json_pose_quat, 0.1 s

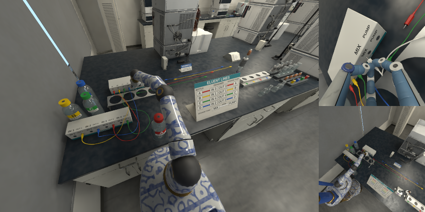R 843 50 98, 60 0 -80, -80 0 -60, 0, tips 0 -1 138, 10 3 144, -11 2 144. Base. Camera 14 124 717, 62 -23 -75, -35 -94 0
{"arm": {"position": [0.843, 0.050, 0.098], "rotation": [0.224, -0.670, 0.671, -0.224], "gripper": 0.000, "thumb": [0.000, -0.001, 0.138], "index": [0.010, 0.003, 0.144], "middle": [-0.011, 0.002, 0.144]}, "base": [0.000, 0.000, 0.000]}

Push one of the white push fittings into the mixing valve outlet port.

{"arm": {"position": [0.854, 0.048, 0.074], "rotation": [0.227, -0.668, 0.670, -0.229], "gripper": 0.023, "thumb": [0.000, 0.012, 0.129], "index": [-0.021, -0.012, 0.116], "middle": [0.021, -0.012, 0.116]}}
